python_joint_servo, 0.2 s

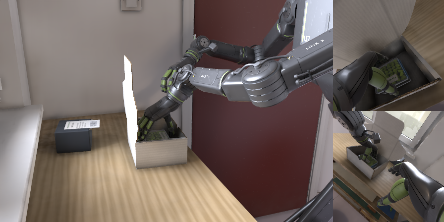R joints 2 51 1 108 79 -59 -14, 452 -296 150, 9 33 -94, 87 44 23, 96, tips 15 -8 124, 21 103 125, 4 102 125, -13 103 122, -27 101 104. L joints 60 -1 -83 66 24 -71 84, 557 -90 56, 1 -10 -99, -99 -13 0, 96, tips 15 9 124, 21 -101 126, 4 -102 126, -12 -102 121, -28 -98 105. Torso joints 445. Base. Camera 614 893 458, -9 -95 -31, -100 9 -1
right.servo_j([0.041, 0.893, 0.025, 1.886, 1.382, -1.022, -0.250])
right.gripper.move(0.096)
right.move_thumb(0.015, -0.008, 0.124)
right.move_index(0.021, 0.103, 0.125)
right.move_middle(0.004, 0.102, 0.125)
right.move_ring(-0.013, 0.103, 0.122)
right.move_little(-0.027, 0.101, 0.104)
left.servo_j([1.049, -0.024, -1.441, 1.144, 0.414, -1.248, 1.461])
left.gripper.move(0.096)
left.move_thumb(0.015, 0.009, 0.124)
left.move_index(0.021, -0.101, 0.126)
left.move_middle(0.004, -0.102, 0.126)
left.move_ring(-0.012, -0.102, 0.121)
left.move_little(-0.028, -0.098, 0.105)
torso.move(0.445)
base.move(0.000, 0.000, 0.000)

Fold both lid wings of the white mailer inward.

right.move_middle(0.004, 0.103, 0.125)
right.move_ring(-0.013, 0.102, 0.122)
right.move_little(-0.028, 0.102, 0.104)
left.servo_j([1.051, -0.023, -1.439, 1.149, 0.415, -1.252, 1.460])
left.move_index(0.021, -0.102, 0.126)
left.move_middle(0.004, -0.102, 0.125)
left.move_ring(-0.012, -0.104, 0.121)
left.move_little(-0.028, -0.102, 0.104)
